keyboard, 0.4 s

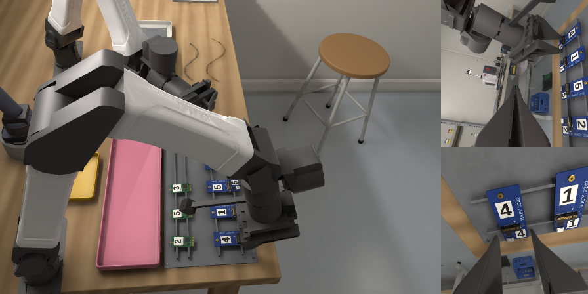R 102 646 335, 26 96 3, -10 0 100, 41. L 12 537 490, 73 7 -68, -10 100 0, 1. Camera 1466, 6 76 65, 100 -8 0

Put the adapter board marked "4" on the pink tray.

R> a1 f2 w1 x6 L> x1
